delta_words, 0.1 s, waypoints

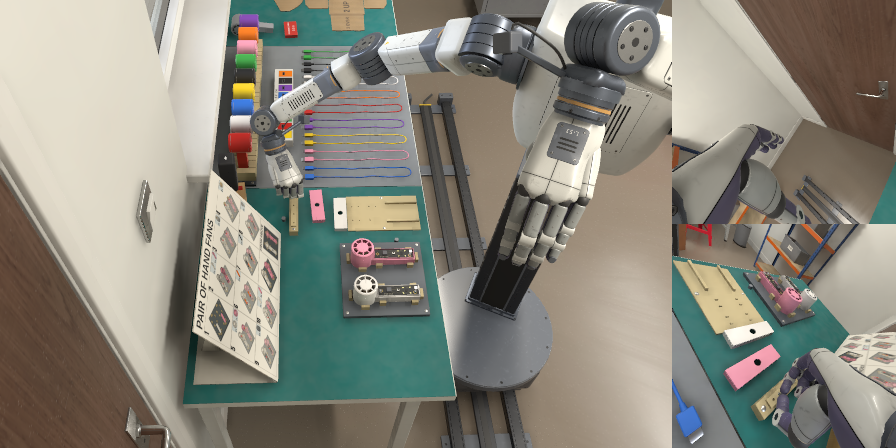R -87 1297 1074, 2 100 1, 48 0 -88, 0, tips 18 36 106, 20 53 108, 7 44 67, -10 42 60, -22 40 55. L 242 584 453, 0 100 0, 41 0 91, 96, tips 15 12 123, 21 -106 124, 4 -106 125, -13 -107 122, -28 -104 102. Base. Camera 1342, 2 80 60, 100 -2 0

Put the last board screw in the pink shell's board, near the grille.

R right 1 near 2 tipaway 7 cw 14 tipleft 2 open 1t500501500i500498499m500500500l501499500 L right 0 B500500500
